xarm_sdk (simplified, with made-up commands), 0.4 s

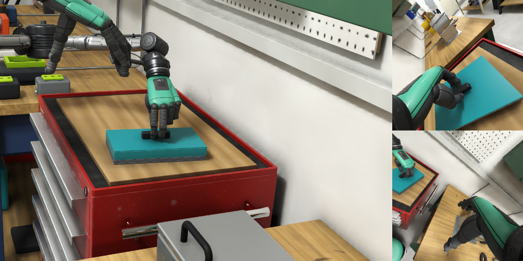R 326 -261 317, 0 0 -100, 100 0 0, 96, tips 15 -12 123, 21 106 124, 4 106 125, -13 107 122, -28 104 102. L 530 69 63, 2 -2 -100, -1 100 -2, 10, tips 15 -33 123, 23 -58 125, 6 -58 125, -10 -43 56, -22 -42 51. Base. Camera 223 -1207 570, 29 89 -35, 96 -28 8
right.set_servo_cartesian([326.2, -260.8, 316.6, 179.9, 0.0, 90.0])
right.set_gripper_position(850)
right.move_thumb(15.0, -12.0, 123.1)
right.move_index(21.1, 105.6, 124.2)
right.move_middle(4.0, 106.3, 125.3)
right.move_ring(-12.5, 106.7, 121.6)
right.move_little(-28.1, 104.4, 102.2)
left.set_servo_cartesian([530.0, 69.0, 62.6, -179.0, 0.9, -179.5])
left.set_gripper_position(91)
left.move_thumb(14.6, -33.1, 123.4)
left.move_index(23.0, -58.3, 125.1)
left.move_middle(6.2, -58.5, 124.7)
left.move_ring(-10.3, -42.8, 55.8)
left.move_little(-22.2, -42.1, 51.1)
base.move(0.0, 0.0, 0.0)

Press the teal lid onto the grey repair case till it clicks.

right.set_servo_cartesian([328.2, -260.6, 316.7, 180.0, 0.0, 90.0])
right.move_thumb(14.9, -12.0, 123.1)
left.set_servo_cartesian([530.3, 69.7, 65.2, -179.2, 0.5, -179.6])
left.set_gripper_position(0)
left.move_thumb(17.8, -54.0, 116.2)
left.move_index(21.4, -47.5, 121.3)
left.move_middle(5.9, -49.0, 120.7)
left.move_ring(-10.6, -42.2, 56.3)
left.move_little(-21.8, -42.2, 51.2)
base.move(0.1, -0.1, 0.0)
